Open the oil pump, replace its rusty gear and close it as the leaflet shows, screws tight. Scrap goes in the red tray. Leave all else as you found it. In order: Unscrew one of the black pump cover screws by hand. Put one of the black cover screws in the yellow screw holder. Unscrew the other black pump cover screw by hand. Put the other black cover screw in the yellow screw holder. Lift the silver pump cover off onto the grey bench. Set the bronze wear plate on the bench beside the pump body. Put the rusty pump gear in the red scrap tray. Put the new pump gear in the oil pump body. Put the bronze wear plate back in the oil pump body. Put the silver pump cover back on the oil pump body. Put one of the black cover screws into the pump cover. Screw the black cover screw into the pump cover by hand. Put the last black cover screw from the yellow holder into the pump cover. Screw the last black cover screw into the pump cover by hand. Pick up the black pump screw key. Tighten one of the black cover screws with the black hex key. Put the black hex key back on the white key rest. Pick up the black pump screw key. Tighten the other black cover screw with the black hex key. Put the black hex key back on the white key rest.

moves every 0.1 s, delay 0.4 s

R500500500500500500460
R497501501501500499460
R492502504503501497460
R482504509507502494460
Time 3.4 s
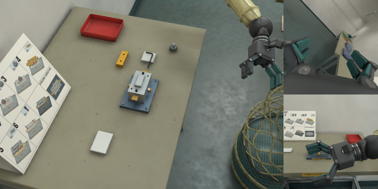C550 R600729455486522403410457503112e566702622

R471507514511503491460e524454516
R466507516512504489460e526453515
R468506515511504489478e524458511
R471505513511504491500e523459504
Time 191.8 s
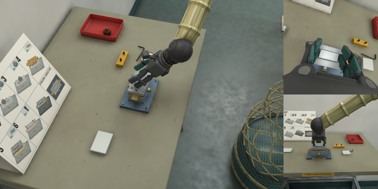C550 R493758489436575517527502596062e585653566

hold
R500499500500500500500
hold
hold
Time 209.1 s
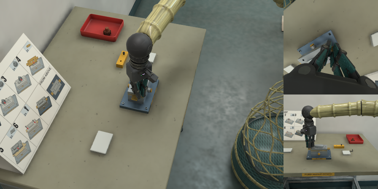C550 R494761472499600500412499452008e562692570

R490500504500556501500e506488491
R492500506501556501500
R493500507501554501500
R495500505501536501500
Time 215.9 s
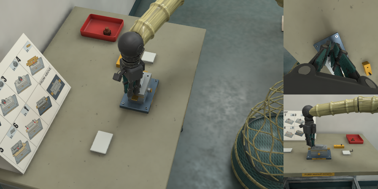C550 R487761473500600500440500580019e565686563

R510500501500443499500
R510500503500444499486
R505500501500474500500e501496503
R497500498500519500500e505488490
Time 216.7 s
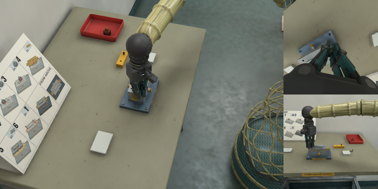C550 R494761472500600500410500457008e562691570

R492500505501556501500
R493500507501556501500e507487494
R495499506501542501513
R500499500501500501500
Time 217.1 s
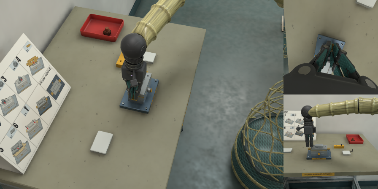C550 R490761472501600500407501537008e564688565

R505499495501461501506
R507499494500445500500
R509499495500444500500
R510499497500444500500e496506509
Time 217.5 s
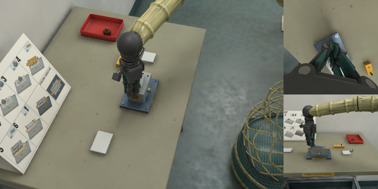C550 R487761474501600500450501586008e566684562

R511500498500444499500e497506510
R510501500500444499500e496508512
R509501503500447499486
R503500502500482499500
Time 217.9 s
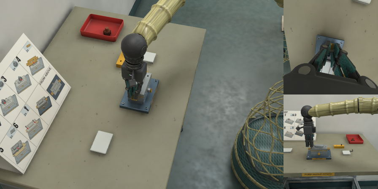C550 R490761472499600501403499525014e564687564

R496499498500526500500
R492500498500551500500
R490500499500557500500
R490500502500556500500e505490488
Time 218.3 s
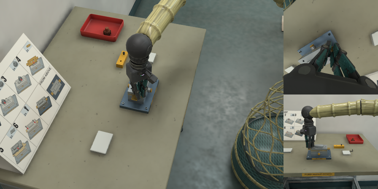C550 R494761472500600500413500451009e563690569

R491500504500556501500
R492500506501556501500
R493500507501556501500
R496500505501534501513
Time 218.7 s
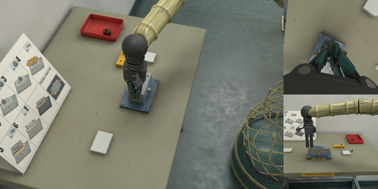C550 R490761471501600500402501522009e563689565

R501500499501490501500
R505500494501457500505
R508501493500444500500e497507505
R509499495500443500500
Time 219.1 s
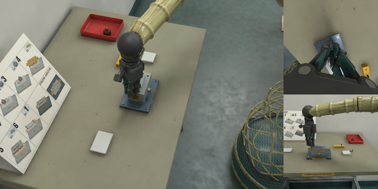C550 R487761474501600500448501586008e565685562

R510498498500444500500
R510500499500444500500
R510501501500444500500
R509500503500452500486
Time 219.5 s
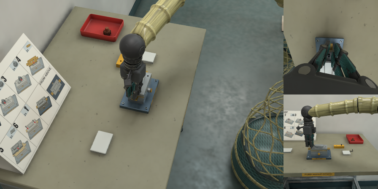C550 R489762472500600500408500540014e565687563

R502499501500491500500
R494500498500533499500
R491500498500553499500e505491485
R490500499500556500500
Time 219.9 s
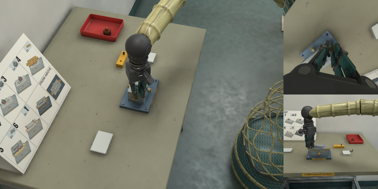C550 R494761472499600500409500459014e563690569

R490500502500557501500
R491500504501557501500
R492500506501556501500
R493500508501556501500
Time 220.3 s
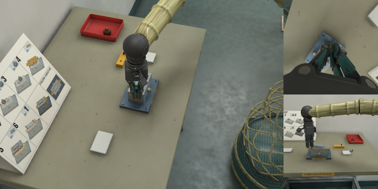C550 R491761471501600500400501503009e563689566

R496500507501542501500
R498500503501518501500
hold
hold
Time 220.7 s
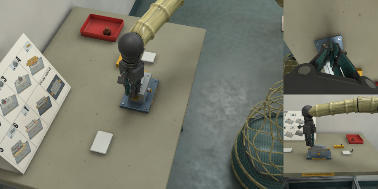C550 R487761473501600500437501578009e565686563

R502500497500477500513e499502500
R505500493500453500505
R508500493500444500500
R509500495500444500500
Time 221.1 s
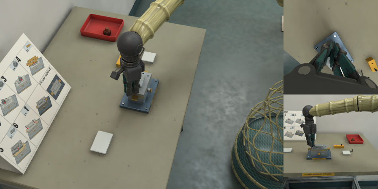C550 R487761474501600500460500592009e566684562

R509499497500444500500
R510500498500444499500e496508510
R511501500500444499500e497506511
R510499503500445500486
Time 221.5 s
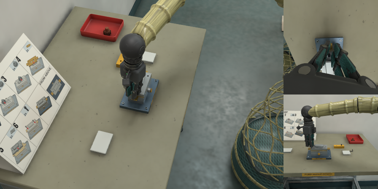C550 R489761472500600501412500548014e565687563

R505499502500473500500
R496500498500519500500
R493501497500548499500
R491501498500556500500
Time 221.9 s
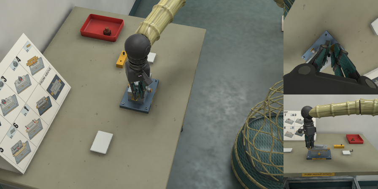C550 R494761472500600500406500466014e563690568

R490501500500557500500
R491501503500557500500e505490490
R491501505500556501500
R493501507501556501500
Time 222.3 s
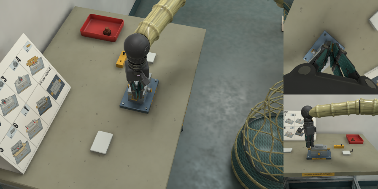C550 R492761471500600500400500495008e563690567

R495501506501543501514
R500501500501500501500
R504501494500461501506
R507501493500445501500
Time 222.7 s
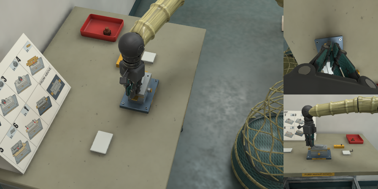C550 R488761473501600500431501572008e565686563

R508499495500444500500e498505506
R510498497500444500500
R511500498500444500500
R510501501500444500500
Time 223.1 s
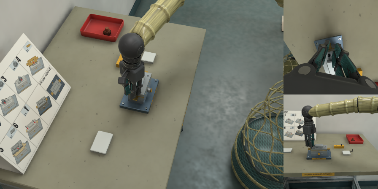C550 R488762472501600500422501562015e565686563

R508500503501447500486
R503499501500482500500
R497500497500527500500
R492500497500551499500
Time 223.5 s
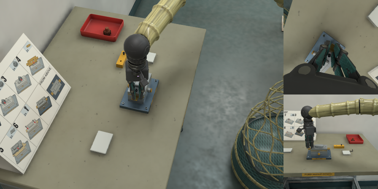C550 R493762471500600500402500482014e563689567

R491500498500556500500e505491485
R490500501500557501500e506489488
R491500503500557501500e505490491
R492500505500556501500e505490493
